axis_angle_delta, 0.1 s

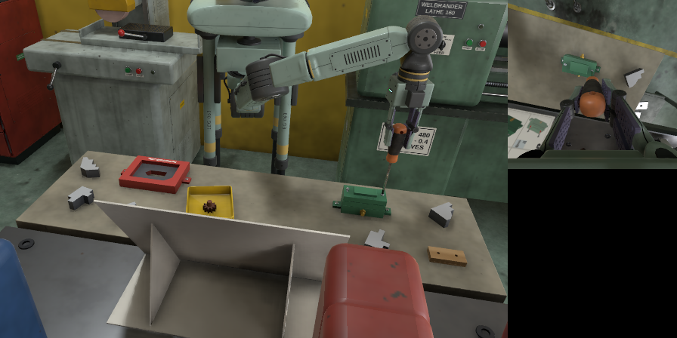R 627 364 1125, 0 0 -100, -7 100 0, 31. Base. Camera 1521 4 1594, -84 2 -54, 0 100 3

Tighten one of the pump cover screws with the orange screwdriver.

position: 0.2 0.0 -0.4; rotation: 0.00 0.00 -1.00 30.0; gripper: 2.2
